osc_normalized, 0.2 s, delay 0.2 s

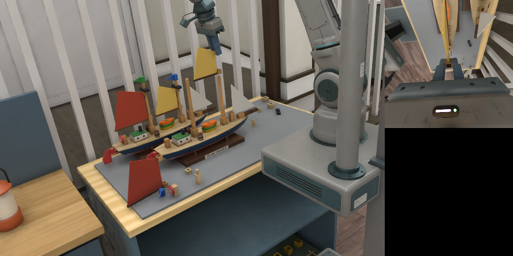R 523 84 378, 0 -21 -98, 100 -2 0, 16. Base. Camera -566 868 703, 78 -46 -42, -55 -82 -13

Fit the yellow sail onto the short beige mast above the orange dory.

[0.000, 0.000, -0.046, 0.000, 0.000, 0.000, 1.00, 0.000, 0.000, 0.000]
